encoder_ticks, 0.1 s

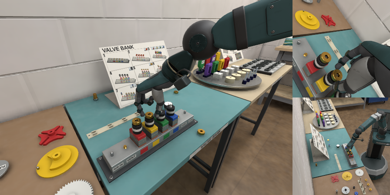R joints 42 19 91 33 0, 522 -391 120, 0 0 -100, 75 -66 0, 14, tips 7 27 125, 23 67 126, 6 45 70. Torso joints 472. Base. Camera 600 -55 360, -17 -86 -47, -98 21 -2
2522,2264,3085,2420,2048,14,7,27,125,23,67,126,6,45,70,472,0,0,2048

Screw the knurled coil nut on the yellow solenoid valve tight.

2522,2264,3085,2420,2048,3,-1,35,125,30,60,126,6,45,69,472,0,0,2048
